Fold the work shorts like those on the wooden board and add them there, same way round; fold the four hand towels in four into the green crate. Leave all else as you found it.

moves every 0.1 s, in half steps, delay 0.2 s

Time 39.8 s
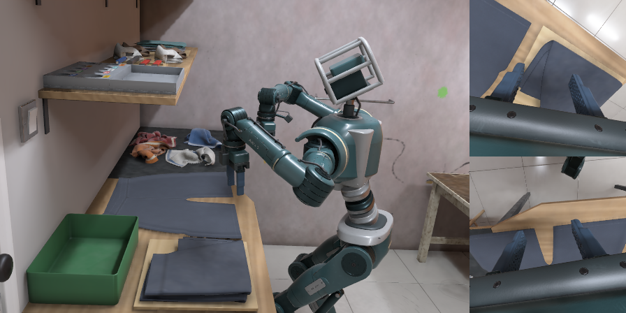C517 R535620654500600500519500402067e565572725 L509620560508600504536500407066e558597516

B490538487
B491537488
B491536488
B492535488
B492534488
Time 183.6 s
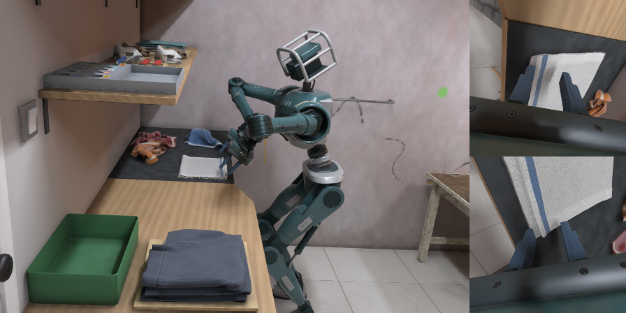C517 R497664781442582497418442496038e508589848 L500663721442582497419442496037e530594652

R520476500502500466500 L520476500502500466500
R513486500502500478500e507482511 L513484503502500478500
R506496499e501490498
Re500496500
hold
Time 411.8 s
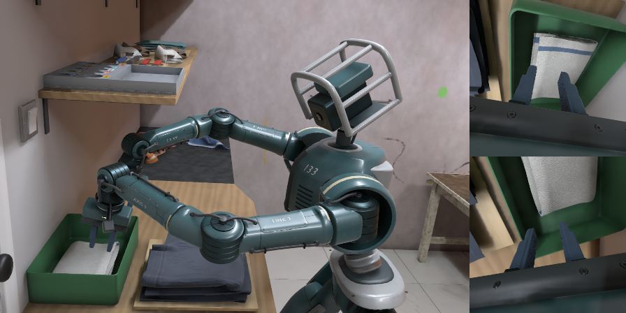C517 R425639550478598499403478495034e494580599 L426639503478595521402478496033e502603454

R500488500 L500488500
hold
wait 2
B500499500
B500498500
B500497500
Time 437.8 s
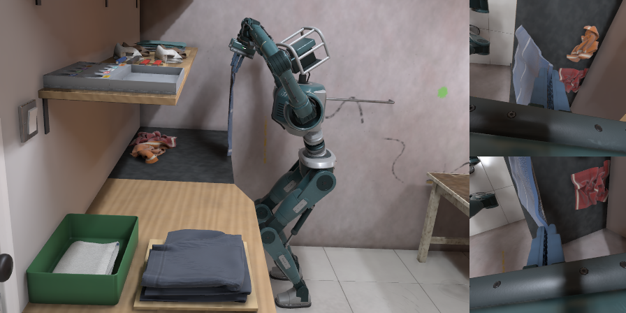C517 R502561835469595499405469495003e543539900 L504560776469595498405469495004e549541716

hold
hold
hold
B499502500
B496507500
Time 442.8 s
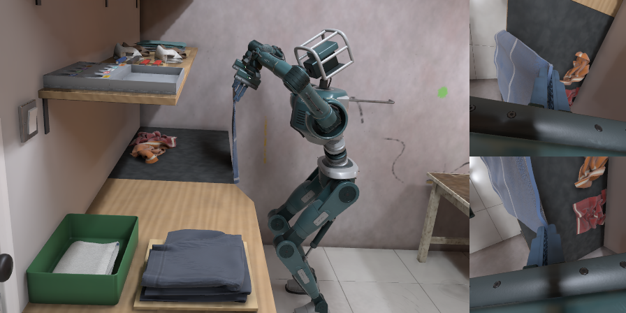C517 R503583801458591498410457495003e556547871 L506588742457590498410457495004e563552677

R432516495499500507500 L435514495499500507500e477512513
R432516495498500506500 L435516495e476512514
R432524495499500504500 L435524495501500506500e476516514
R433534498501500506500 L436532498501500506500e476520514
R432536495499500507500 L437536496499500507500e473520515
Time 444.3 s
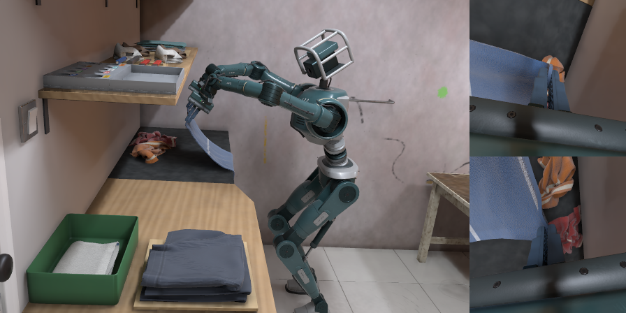C517 R447612798446584497416446496003e533567851 L453615739446584497416446496004e541570691

R442554496 L445550495499500507500
R442536496499500507500 L444532497498500509500
R445518495500500510500 L447516496498500509500
R466504498 L466502498
L488500499500500503500
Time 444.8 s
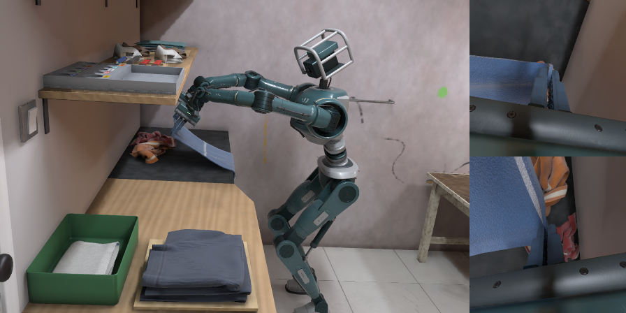C517 R431625798442581497419442496003e527579841 L438627739441581497419441496004e535579700

L500498500
hold
hold
hold
hold
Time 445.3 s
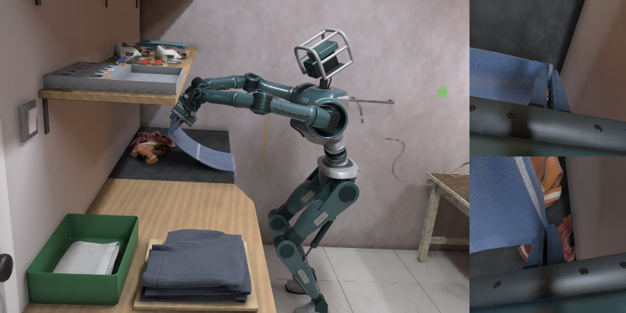C517 R429625798440580497420440496003e526581838 L435628739440580497420440496004e533581703

hold
hold
hold
hold
hold
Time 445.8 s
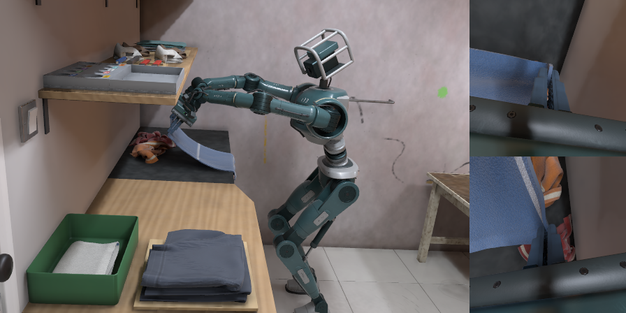C517 R429625798440580497420440496003e526581838 L435628739440580497420440496004e533581703

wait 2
R536494503 L534498502
R576490504e522448573 L570494504500500497500e524466443
R596486507500500497500e529442576 L588490505e531460441
R599488506499500494500 L590492505501500496500e533464445
R599490506499500494500 L592496506e534468450
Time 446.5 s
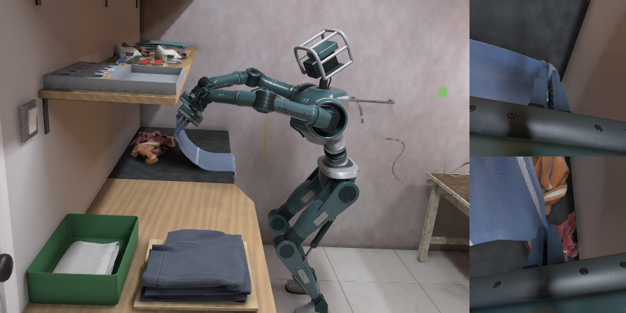C517 R439624798440580497420440496003e528575846 L445627739440580497420440496004e536578697

R599492506 L592496506501500496500
R595508506 L586510507501500498500
R589532503500500503500 L578532505500500503500
R586546504499500504500 L573546504499500504500
R583546504498500506500e516494525 L572546505498500506500
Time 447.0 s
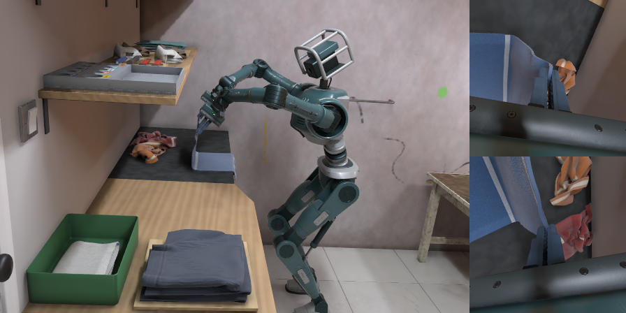C517 R465624800441581497419441496003e537565862 L469627740441581497419441496004e545571683

R573546504499500507500 L565544505499500507500
R559548503501500506500 L553544504501500506500
R550550504501500506500 L544546502501500506500e501512493
R549550503499500507500 L543546503499500507500
R550548504499500507500 L543544503499500507500
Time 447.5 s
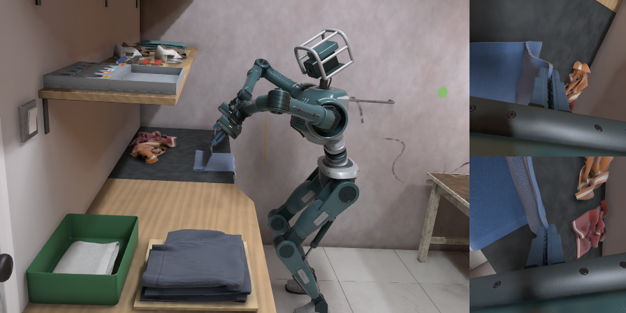C517 R484637800436577497423436496003e540565868 L486640741436577497423436496004e547574677

R550548504499500507500 L544544502498500506500
R552548502499500507500 L544544502498500506500
R552550502499500507500e481528485 L548544504499500507500
R552548502499500507500 L549544503501500506500
R553550504499500507500 L550542504501500506500
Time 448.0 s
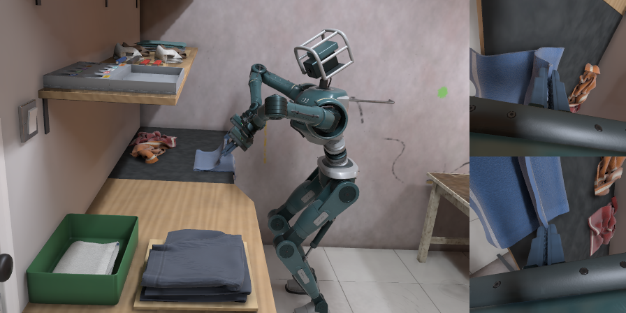C517 R498650801431572496428431496003e537572869 L498652742431572496428431496004e546580676

R553552504499502507500 L550544504499500507500
R553554504499502507500 L550546504498500509500e481542518
R536536503501500506500 L537534501e485526516
R514514501 L514514501500500503500
hold
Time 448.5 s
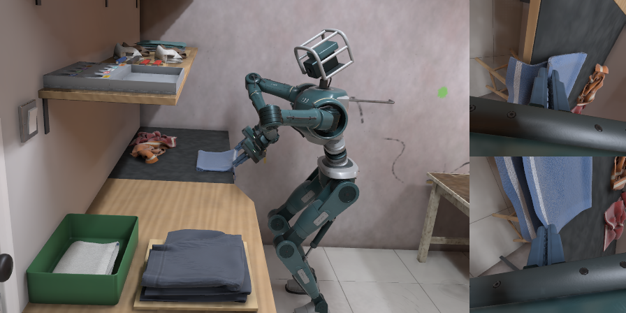C517 R513664802426568496432426497003e531584863 L511664743426568496433426497004e542590679

L500500500
hold
hold
R499504507 L501506508
R499508514500500500510 L503510515500500500505
R500508513500500500507 L503506512
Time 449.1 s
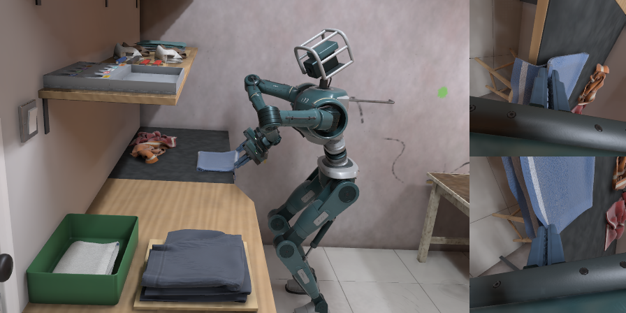C517 R513665802426567496433426496003e530586861 L512665743426567496433426496004e541591680

hold
hold
hold
hold
hold
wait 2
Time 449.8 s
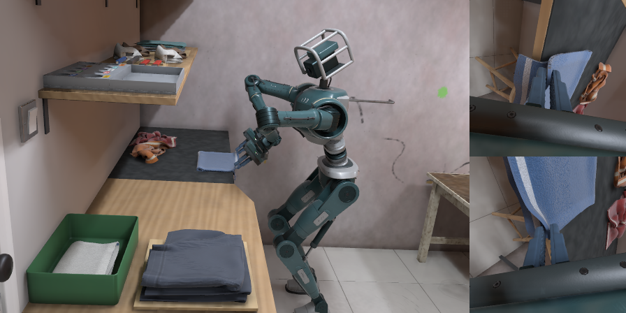C517 R513666804426567497433426496009e531587863 L512666745426567496433426496008e540593683

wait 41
R500500500500500500508 L500500500500500500509
hold
hold
hold
R500500500500500500509 L500500500500500500509
hold
hold
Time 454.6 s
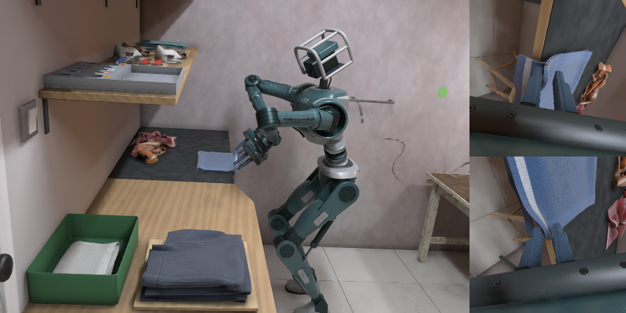C517 R513666804426567497433426496017e531587863 L512666745426567496433426496017e540593683

hold
R502500501498500499500 L502500501500500497500
R512496501499500489500 L513496500500500487500
R524490501502500478500 L527490501502500478500
R532486502503500474500e513462513 L534488502503500474500
R532486502502500471500 L532488502501500473500
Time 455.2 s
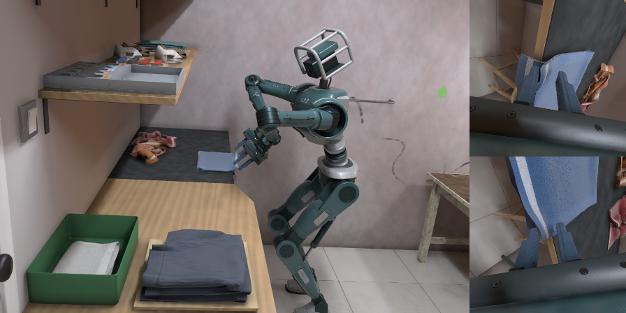C517 R514666804428570496430428497026e531586865 L514666745429570496430428496026e540592682

R522480502502500471500 L523482500501500473500
R510472500501500473500 L516474500501500473500
R504468501503500474500 L512470501502500471500
R504472501503500474500 L509470502503500474500
R503482500501500483500 L506482502502500484500
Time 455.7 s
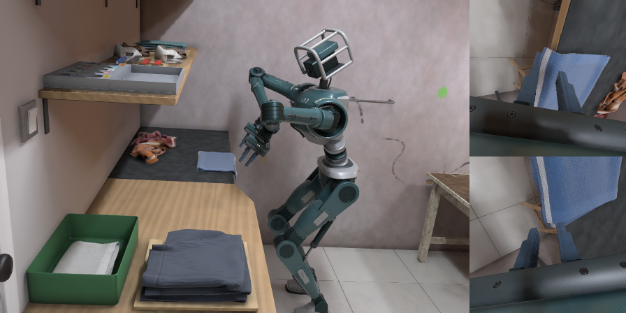C517 R521660805448586497414448496026e536576869 L521661745448585497415448496026e544584678

hold
L500500500
hold
hold
hold
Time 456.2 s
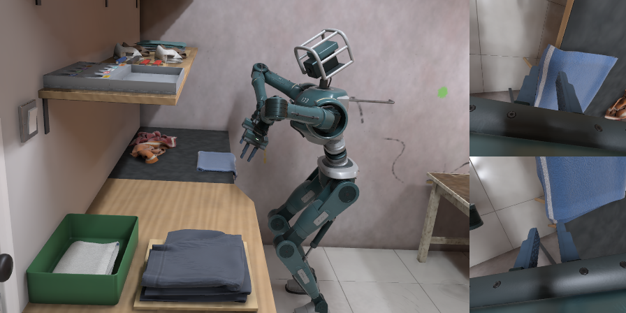C517 R521656805460591498409460496026e539571872 L522657745459591498409459495026e546581676

hold
hold
hold
hold
B501503500
B503509500
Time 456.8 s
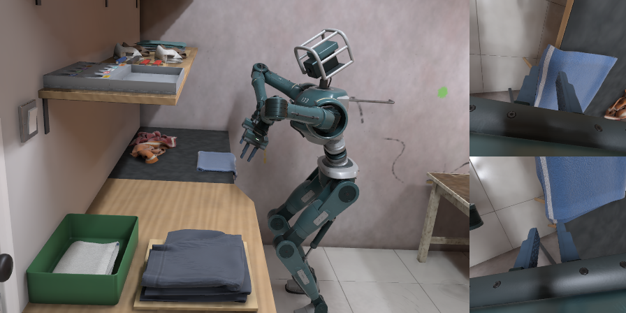C517 R521656805460591498409459496026e539571872 L522657745459591498409459495026e546581676

R501500498 B506516500
B508523500
B509528500
B510531500
B511533500
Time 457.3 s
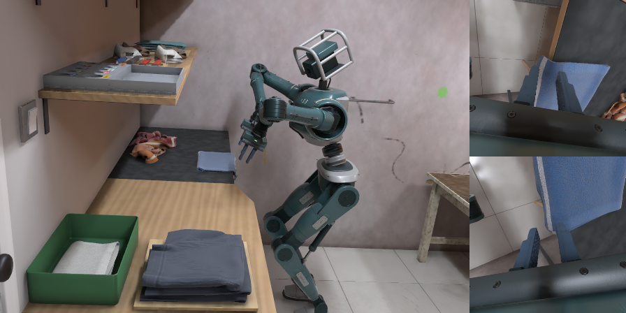C517 R519656797460591498409459496026e537571865 L520657738459591498409459495026e544581669

B511532500
B510529500
B509525500
B507520499
B504513499
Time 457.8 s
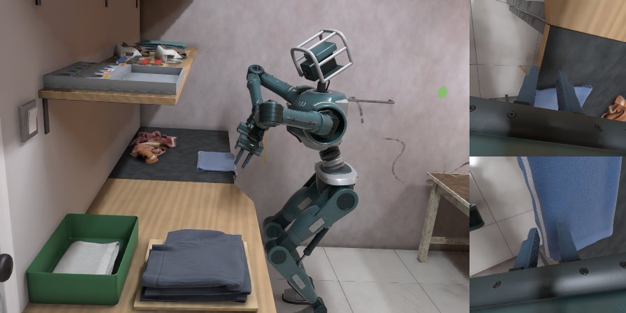C517 R514656779460591498409459496026e532571848 L515657720459591498409459495026e539581652

hold
hold
hold
hold
hold
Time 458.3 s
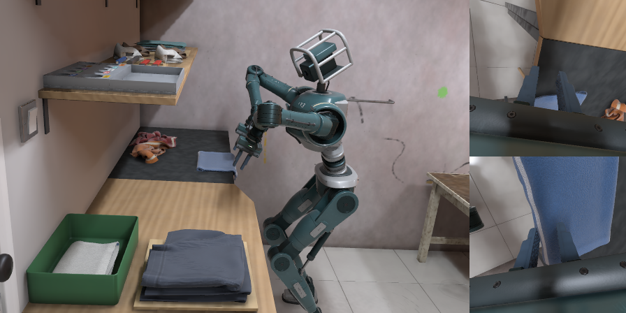C517 R513656775460591498409459496026e531571842 L514657716459591498409459495026e537581646

hold
R492500494503490500500 L505504507512494497500
R483498489507482498503 L511510511526490493503
R480498487508478496500 L513512513530488491500
R481498485507478495500 L513510515532488492500
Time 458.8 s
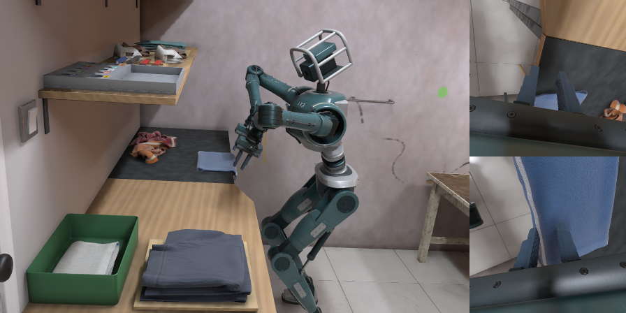C517 R512656774460592498409460491026e531571842 L515657717461592503408461490026e538582645

R481498488505478497500 L513510515532488492500
R481498488507478498500 L515510514530488491500
R481498488507478498500 L515510514530488491500
R481498485507480498503 L512510514532488492500
R481498485507480498500 L512510514530486491500
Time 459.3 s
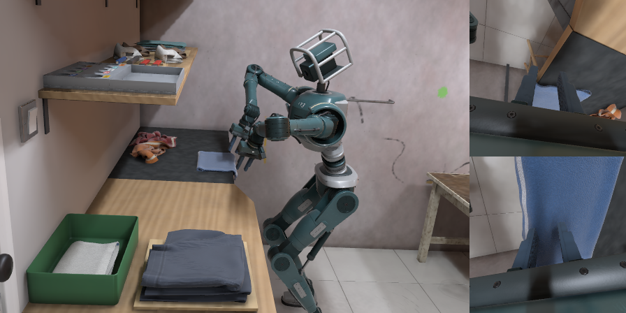C517 R507656771464593496412465469029e530570839 L518660721467591526408475470029e545590635

R481498488508478496500 L513508513530488491503
R481498488507478495500 L512508514531488493500
R481498488505478497500 L512508514531488493500
R481498488507478498500 L513508513530488491500e532524479
R481500488508480496500 L513508513530488491500e529520482
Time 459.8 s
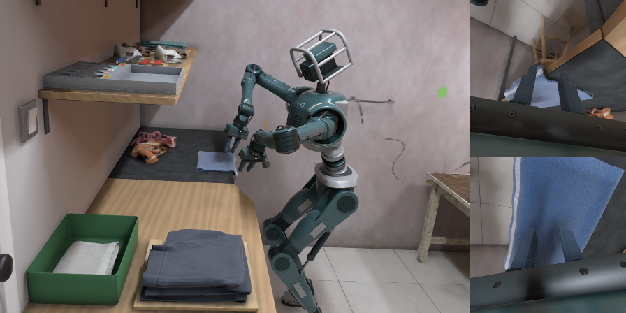C517 R501655767468595495419470450032e528569836 L522663724470583547411494454032e553598628

R481500488508480496500e494496482 L513508513530488491500
R481498488507478498503e495496483 L512506514530488491503
R481496488507478498500 L510506513532488492500
R481498488507478498500 L511506511532486492500
R481500488507478498500 L511506511530486491500
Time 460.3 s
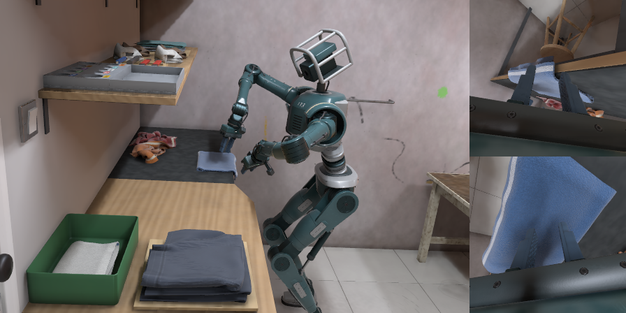C517 R496655764472596496430477432035e527569832 L525665728470569566418516446035e561605623

R481500488507478495500 L510506513530488491500
R481498488507480495500 L509506512531488493500
R480498487507480498500 L510506510531488493503
R481500482507478498503 L505510509532488492500
R478504480508478496500 L499516507532488492500
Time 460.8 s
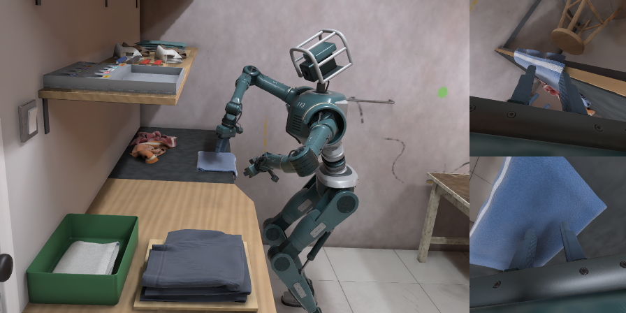C517 R491654760476597497445484418035e525571828 L528666732466550579427539444036e570615620

R477506477508478496500 L498518506530488491500
R477506477507478498500 L498518506531486489500
R476504479507478498500 L497518508533486490500
R476504479507476498500 L498520506532486492500
R477506477508476496500 L496518505532486492500
